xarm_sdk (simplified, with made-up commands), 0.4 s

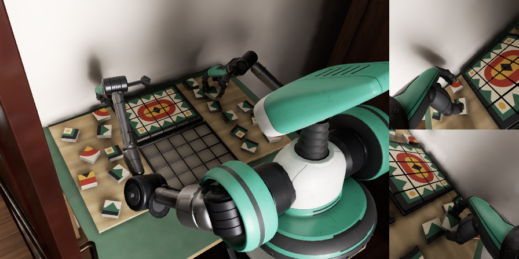R 660 -160 67, 3 0 -100, 93 38 3, 45, tips 15 16 124, 24 76 125, 6 76 125, -10 40 59, -21 40 53. L 700 234 118, 3 0 -100, -99 14 -3, 57, tips 15 -11 124, 24 -82 126, 6 -83 125, -10 -40 66, -21 -39 60. Base. Camera -258 570 1070, 56 -40 -72, -52 -85 7
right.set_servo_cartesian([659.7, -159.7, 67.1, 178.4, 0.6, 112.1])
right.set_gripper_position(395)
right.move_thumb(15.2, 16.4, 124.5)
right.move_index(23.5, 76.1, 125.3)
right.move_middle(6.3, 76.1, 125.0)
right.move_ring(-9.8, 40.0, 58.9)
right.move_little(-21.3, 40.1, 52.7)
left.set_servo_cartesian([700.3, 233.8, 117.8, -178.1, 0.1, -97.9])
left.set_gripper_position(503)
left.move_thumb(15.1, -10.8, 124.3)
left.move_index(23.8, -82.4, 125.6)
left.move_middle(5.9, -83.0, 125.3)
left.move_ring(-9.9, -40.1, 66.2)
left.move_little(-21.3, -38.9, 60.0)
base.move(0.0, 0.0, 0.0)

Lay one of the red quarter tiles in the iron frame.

right.set_servo_cartesian([595.8, -64.9, 66.1, 178.8, 0.4, 100.5])
right.set_gripper_position(266)
right.move_thumb(16.4, 37.3, 120.4)
right.move_index(22.5, 65.1, 123.6)
right.move_middle(6.1, 65.1, 122.2)
right.move_ring(-9.8, 40.8, 56.9)
right.move_little(-21.5, 41.7, 50.7)
left.set_servo_cartesian([743.1, 242.9, 92.6, -176.6, -0.1, -91.7])
left.set_gripper_position(506)
left.move_thumb(15.2, -10.6, 124.3)
left.move_index(23.7, -82.5, 125.6)
left.move_middle(5.9, -83.1, 125.3)
left.move_ring(-9.9, -40.0, 66.1)
left.move_little(-20.9, -39.7, 59.5)
base.move(0.1, 0.0, 0.0)
